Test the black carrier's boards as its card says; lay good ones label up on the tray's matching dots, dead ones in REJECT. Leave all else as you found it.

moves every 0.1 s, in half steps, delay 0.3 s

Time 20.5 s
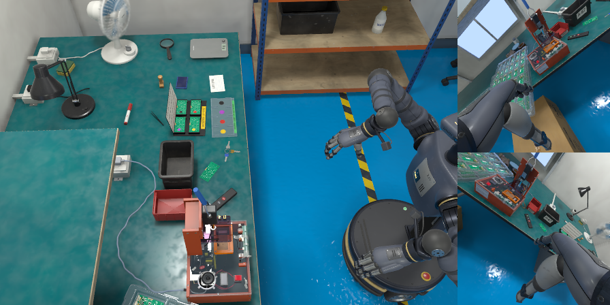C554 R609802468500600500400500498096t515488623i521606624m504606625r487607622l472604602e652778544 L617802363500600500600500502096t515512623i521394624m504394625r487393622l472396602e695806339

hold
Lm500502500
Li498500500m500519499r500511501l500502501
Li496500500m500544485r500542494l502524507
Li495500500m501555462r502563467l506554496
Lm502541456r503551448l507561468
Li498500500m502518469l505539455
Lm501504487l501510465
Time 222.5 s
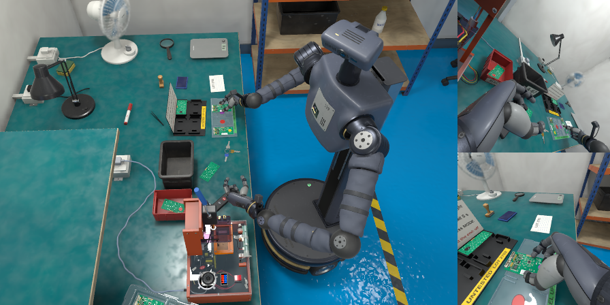C554 R494870594436577496493499600019t516523624i516569625m507545562r490543556l478542551e596822608 L507837463495513599599488506027t515483625i515424626m507456574r490460566l479461559e594797378

R502502498
R504510499
R506520501498502500500
R504524501
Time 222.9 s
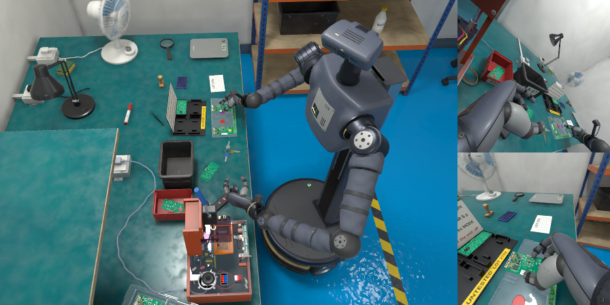C554 R494870594436577496493499600019t515523624i516569625m507545562r490543556l478542551e596822607 L507837463495513599599488506027t515483625i515424626m507456574r490460566l479461559e594797378

R500520498
R500518500
R500514500e496502499
R502508500e496500501
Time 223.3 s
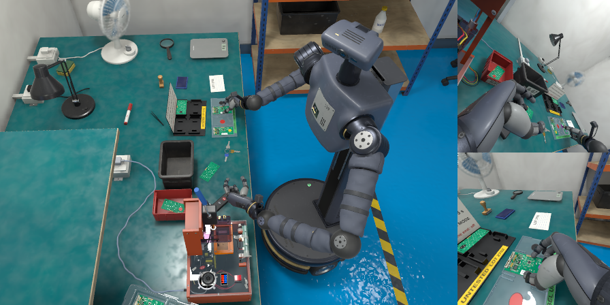C554 R494875594436577496494500600019t515523624i516569625m507545562r490543556l478542551e597823606 L507837463495513599599488506027t515483625i515424626m507456574r490460566l479461559e594797378

Re498500502
hold
R500500500
hold
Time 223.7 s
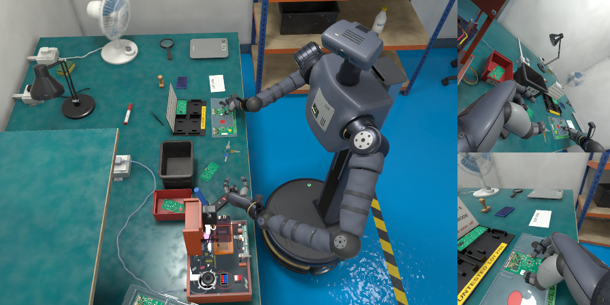C554 R495877594436577496494500600019t515523624i516569625m507545562r490543556l478542551e597823606 L507837463495513599599488506027t515483625i515424626m507456574r490460566l479461559e594797378

Rt501508498i501493498m500499503r500499502l500499501
Rt500502500i500500499m500498507r500499504l500499503
Rt500497500i500505500m500500508r500496507l501497506
Rt500496500m500500509r500498508l501498507
Ri499505501
R500498500i499502500
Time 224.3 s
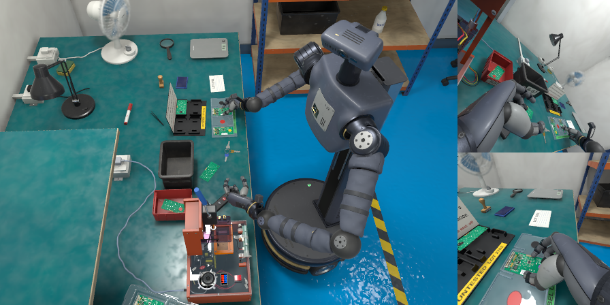C554 R495877594436577496494500600019t515523624i516570625m507544569r490541560l478540554e597823606 L507837463495513599599488506027t515483625i515424626m507456574r490460566l479461559e594797378

R500492500
R500482500r500500501
R500468500
R500460500
